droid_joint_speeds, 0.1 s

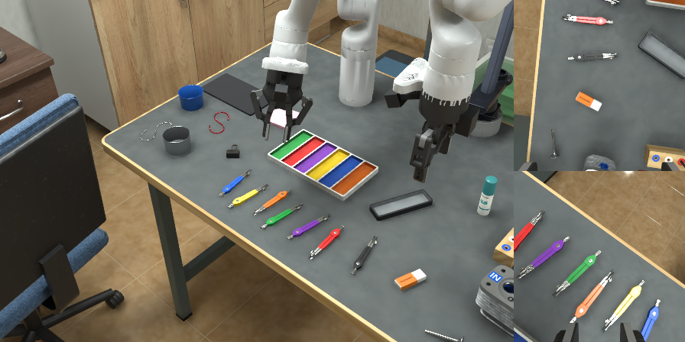R joints 26 15 25 122 -23 24 47, 500 -276 964, 38 7 -92, 48 -87 13, 32. L joints 29 32 4 67 -3 80 63, 536 80 1068, 1 -2 -100, -100 -2 -1, 85. Camera 1346 361 1752, -59 -49 -65, -60 80 -5

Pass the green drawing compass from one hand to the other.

[0.16, 0.12, -0.23, 0.45, -0.50, -1.04, -0.38, 0.62, 0.00, 0.00, 0.00, 0.00, 0.00, 0.00, 0.00, 0.00]
